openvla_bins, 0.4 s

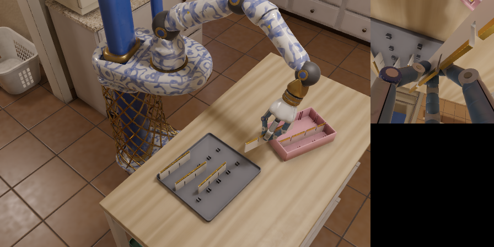R 275 42 1247, -37 76 54, 50 65 -58, 0, tips 0 -10 146, 5 4 146, -6 4 146. Base. Camera 1085, -2 -67 -74

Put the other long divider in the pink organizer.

180 92 161 131 135 136 13 128 128 128 128 128 128 128 128 128 128 128 128
